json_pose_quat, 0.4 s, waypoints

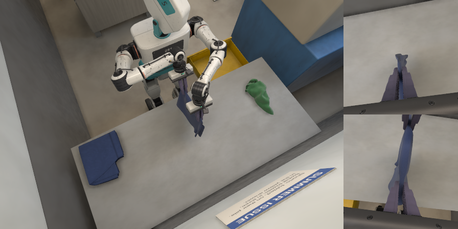R 402 -19 1122, 37 0 -93, 0 -100 0, 11. L 590 -18 1120, 25 0 -97, 0 -100 0, 9. Base. Camera 838 -286 2154, -31 12 -94, 43 90 -2
{"right": {"position": [0.402, -0.019, 1.122], "rotation": [0.001, -0.982, 0.000, -0.189], "gripper": 0.011}, "left": {"position": [0.590, -0.018, 1.120], "rotation": [0.001, 0.992, 0.000, 0.126], "gripper": 0.009}, "base": [0.000, 0.000, 0.000]}

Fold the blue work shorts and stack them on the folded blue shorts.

{"right": {"position": [0.401, -0.019, 1.123], "gripper": 0.006}, "left": {"position": [0.589, -0.018, 1.121], "rotation": [0.001, 0.992, 0.000, 0.127], "gripper": 0.006}, "base": [-0.103, 0.000, 0.000]}
